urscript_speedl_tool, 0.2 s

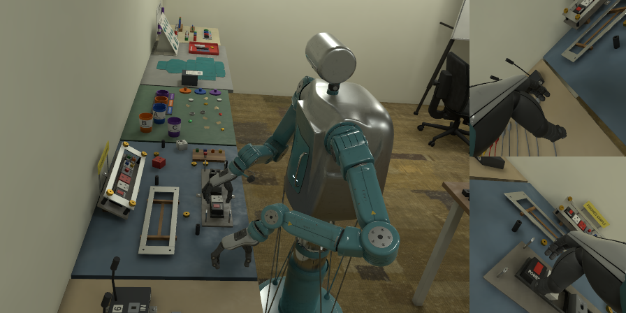R 22 949 1337, 0 100 0, -100 0 -9, 59, tips 15 9 124, 21 83 125, 4 84 125. L 75 900 949, 0 100 0, 100 0 7, 73, tips 15 -3 124, 21 -91 126, 4 -91 125. Base. Camera 1023, 4 49 87, 100 -9 0

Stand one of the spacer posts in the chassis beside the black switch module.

speedl(in_tool([-0.001, 0.001, -0.083, 0.00, 0.00, 0.00]), a=5) # right
rq_move(99) # right
set_thumb([0.000, 0.006, 0.000]) # right
set_index([0.000, 0.000, 0.000]) # right
set_middle([0.000, 0.000, 0.000]) # right
speedl(in_tool([0.000, 0.000, 0.000, 0.00, 0.00, 0.00]), a=5) # left
rq_move(62) # left
set_thumb([0.000, 0.000, 0.000]) # left
set_index([0.000, 0.000, 0.000]) # left
set_middle([0.000, 0.000, 0.000]) # left
set_base([0.000, 0.000, 0.00])
